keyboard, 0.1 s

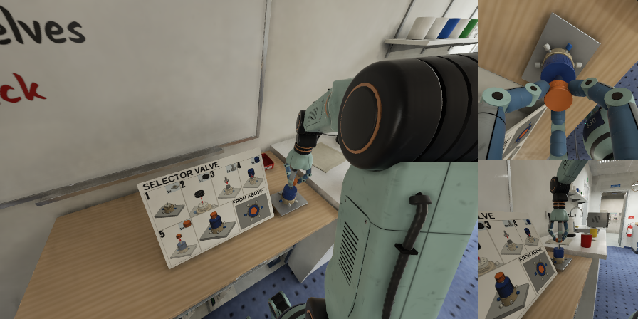R 218 471 450, 0 100 -1, 44 -1 -90, 25, tips 0 -20 146, 18 11 146, -17 10 146. Base. Camera 609, 0 63 78, 100 0 0

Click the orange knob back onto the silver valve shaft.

> f2 x15
